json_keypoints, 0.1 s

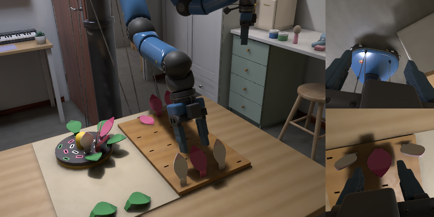R 420 -746 96, 25 -31 -92, -76 -65 0, 59. L 571 22 191, 0 0 -100, 0 -100 0, 94. Base. Camera 488 -1477 581, -18 87 -45, 98 19 -3
{"right": {"points": [390.1, -709.1, 206.2, 450.8, -720.3, 95.9, 390.2, -771.5, 96.2]}, "left": {"points": [571.2, 22.0, 310.5, 571.4, -34.8, 190.5, 571.4, 79.2, 190.6]}, "base": [0.0, 0.0, 0.000]}

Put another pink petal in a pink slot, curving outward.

{"right": {"points": [390.7, -711.2, 197.6, 452.3, -722.1, 87.7, 391.7, -773.4, 87.5]}, "left": {"points": [571.3, 22.2, 310.5, 571.5, -34.7, 190.4, 571.5, 79.3, 190.6]}, "base": [0.0, -0.1, 0.000]}
